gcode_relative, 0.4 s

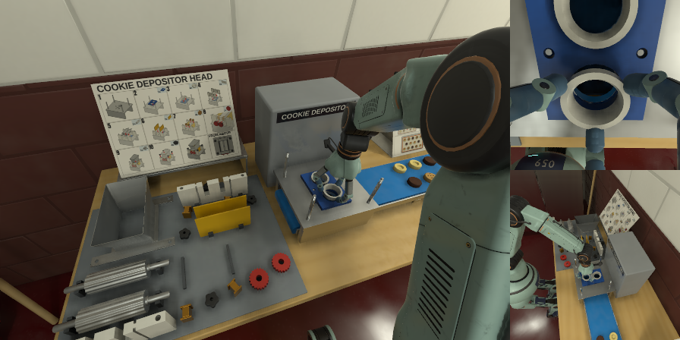R 404 -171 918, 1 1 -100, -50 -87 -1, 53, tips 0 -34 146, 30 17 146, -30 17 146. Base. Camera 56 186 1437, 68 -21 -70, -29 -96 0

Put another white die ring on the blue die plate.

G91 G1 X0.3 Y-0.2 Z-5.8 A0.0 B0.0 C0.0 S37.7
